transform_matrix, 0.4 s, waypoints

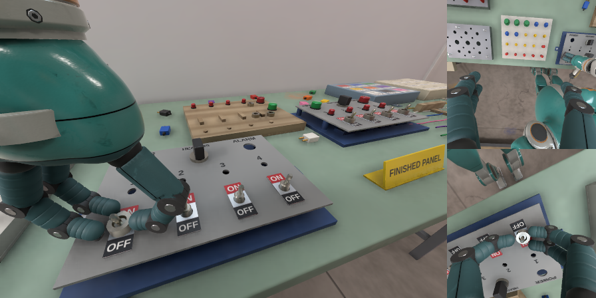R 305 36 38, 1 0 -100, 37 93 0, 19, tips 0 -19 129, 12 18 131, -12 17 130. L 306 315 391, 0 0 -100, 0 -100 0, 126, tips 0 75 145, 12 -74 147, -12 -74 147. Base. Head -18 33. Camera 193 -27 182, 80 -26 -55, -30 -95 0
right matrix: -0.930 0.367 0.007 0.305 0.367 0.930 0.001 0.036 -0.007 0.003 -1.000 0.038; gripper: 0.019; thumb: 0.000 -0.019 0.129; index: 0.012 0.018 0.131; middle: -0.012 0.017 0.130
left matrix: 1.000 -0.001 0.004 0.306 -0.001 -1.000 0.001 0.315 0.004 -0.001 -1.000 0.391; gripper: 0.126; thumb: 0.000 0.075 0.145; index: 0.012 -0.074 0.147; middle: -0.012 -0.074 0.147
base: 0.000 0.000 0.000
head: -0.309 0.577

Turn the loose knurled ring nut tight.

right matrix: -0.828 -0.561 0.008 0.307 -0.561 0.828 0.006 0.037 -0.009 0.000 -1.000 0.038; index: 0.012 0.017 0.131
head: -0.309 0.574
